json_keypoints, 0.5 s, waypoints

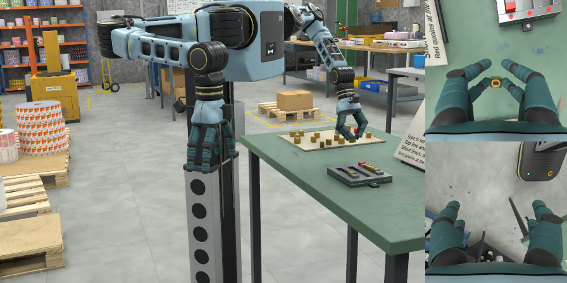R 150 -481 1071, 0 0 -100, 0 100 0, 112, tips 19 -66 131, 19 66 131, -19 66 131, -19 -66 131. L 301 299 950, 28 -31 -91, -83 -55 -6, 15, tips 19 16 131, 19 -15 131, -19 -17 131, -19 16 131. Base. Camera 627 -1361 1369, -46 85 -25, 88 46 -4
{"right": {"points": [150.6, -481.0, 1190.9, 150.4, -546.9, 1071.0, 150.4, -415.2, 1070.8], "thumb": [18.6, -65.9, 131.1], "index": [18.6, 65.8, 131.2], "middle": [-18.6, 65.7, 131.2], "ring": [-18.6, -65.8, 131.2]}, "left": {"points": [268.1, 336.4, 1058.6, 286.6, 289.3, 948.5, 315.7, 308.7, 950.6], "thumb": [18.5, 15.9, 131.2], "index": [18.6, -15.4, 131.2], "middle": [-18.6, -16.7, 131.5], "ring": [-18.6, 16.4, 130.9]}, "base": [0.0, 0.0, 0.000]}

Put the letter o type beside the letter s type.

{"right": {"points": [150.3, -480.1, 1191.3, 150.1, -546.0, 1071.4, 150.1, -414.3, 1071.3], "thumb": [18.6, -65.8, 131.2], "index": [18.6, 65.7, 131.2], "ring": [-18.6, -65.7, 131.2]}, "left": {"points": [288.2, 164.9, 1055.9, 317.4, 122.4, 946.1, 343.9, 145.0, 950.1], "thumb": [18.5, 15.4, 131.3], "index": [18.6, -16.0, 131.2], "middle": [-18.6, -8.6, 129.1], "ring": [-18.6, 7.4, 128.9]}, "base": [-0.6, -0.3, 0.000]}
